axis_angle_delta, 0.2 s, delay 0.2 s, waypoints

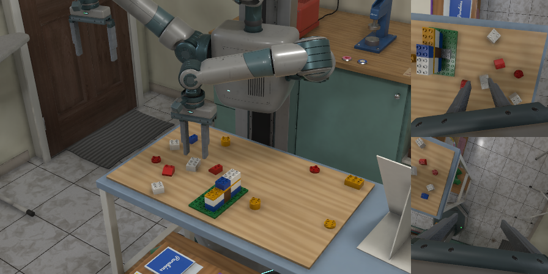R 420 -432 270, 0 0 -100, 0 -100 0, 128. L 587 7 79, 0 0 -100, 2 -100 0, 50. Base. Camera 1887 647 1009, -78 -36 -52, -41 91 -3

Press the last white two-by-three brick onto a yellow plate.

right position: 0.1 0.0 0.0; rotation: -0.65 -0.76 -0.01 0.1
left position: -1.4 -1.8 -2.3; rotation: -0.04 0.19 0.98 2.7
base: 0.0 0.0 0.0
